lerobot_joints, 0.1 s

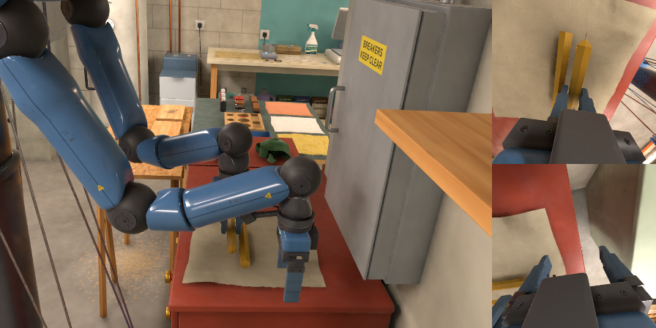R joints 6 25 88 0 -113 -6, 570 -268 975, 0 0 -100, 0 -100 0, 94. L joints -37 22 92 -1 -114 -53, 461 -70 968, 1 1 -100, -100 -1 -1, 24. Torso joints 755. Base. Camera 417 -979 1530, 7 91 -40, 100 -5 6
{"right_j1.pos": 6.0, "right_j2.pos": 25.0, "right_j3.pos": 88.4, "right_j4.pos": 0.0, "right_j5.pos": -113.4, "right_j6.pos": -6.0, "right_grip.pos": 100, "left_j1.pos": -37.1, "left_j2.pos": 22.2, "left_j3.pos": 91.6, "left_j4.pos": -0.6, "left_j5.pos": -113.7, "left_j6.pos": -52.6, "left_grip.pos": 25, "t1.pos": 754.8, "forward.pos": 0.0, "left.pos": 0.0, "turn_left.pos": 0.0}

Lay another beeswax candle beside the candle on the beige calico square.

{"right_j1.pos": 6.0, "right_j2.pos": 25.0, "right_j3.pos": 88.3, "right_j4.pos": 0.0, "right_j5.pos": -113.4, "right_j6.pos": -6.0, "right_grip.pos": 100, "left_j1.pos": -38.2, "left_j2.pos": 21.8, "left_j3.pos": 90.3, "left_j4.pos": -0.3, "left_j5.pos": -112.5, "left_j6.pos": -51.9, "left_grip.pos": 20, "t1.pos": 754.8, "forward.pos": -0.1, "left.pos": 0.1, "turn_left.pos": 0.0}
